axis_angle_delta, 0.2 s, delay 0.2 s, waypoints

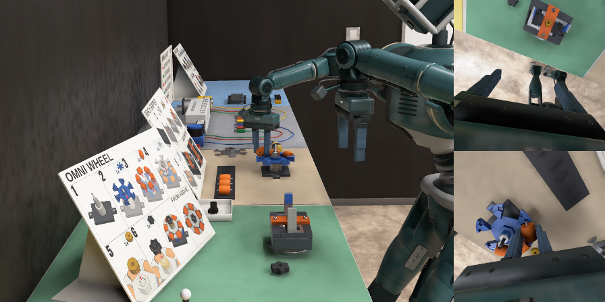R 424 -417 921, 0 0 -100, 79 -61 0, 26. L 339 259 1089, 0 0 -100, 0 -100 0, 110. Base. Camera 778 1640 1454, -11 -96 -25, -99 12 -2

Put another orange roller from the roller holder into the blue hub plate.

right position: -0.1 0.0 -1.4; rotation: -0.12 0.11 -0.99 0.2; gripper: 1.8
left position: 0.0 0.0 -0.1
base: 0.0 0.0 0.0
